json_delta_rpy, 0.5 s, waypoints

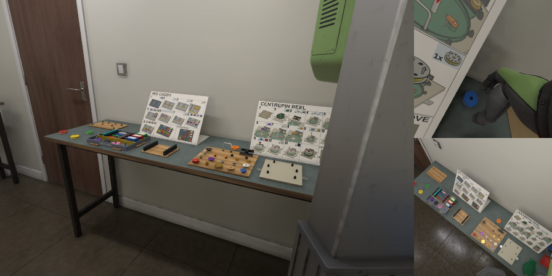R 553 -435 64, -2 -3 -100, 76 -65 0, 59, tips 15 10 125, 24 84 126, 6 83 125, -10 40 66. Base. Camera -419 336 455, 95 -4 -32, -4 -100 3

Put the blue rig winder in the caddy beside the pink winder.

{"arm": {"position": {"x": 22.6, "y": -6.3, "z": -13.0}, "rotation": {"roll": 1.8, "pitch": -1.1, "yaw": -1.5}, "thumb": {"thumb_x": 0.1, "thumb_y": -0.8, "thumb_z": 0.0}, "index": {"index_x": -0.2, "index_y": -0.4, "index_z": 0.0}, "middle": {"middle_x": 0.0, "middle_y": 0.2, "middle_z": 0.0}, "ring": {"ring_x": 0.0, "ring_y": 0.0, "ring_z": 0.1}}}
